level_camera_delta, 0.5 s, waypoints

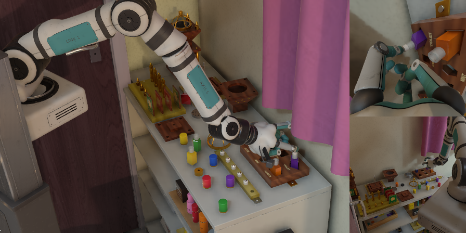R 262 1028 1344, 77 55 31, -51 26 82, 33, tips 0 -29 146, -21 7 88, -10 -14 112, -17 23 147, -39 -13 146. Base. Camera 1115, -4 55 83, 100 8 0

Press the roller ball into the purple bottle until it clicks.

R498515500501500501499t500505499i501499506m498497493r500500500l500500500 B500500500
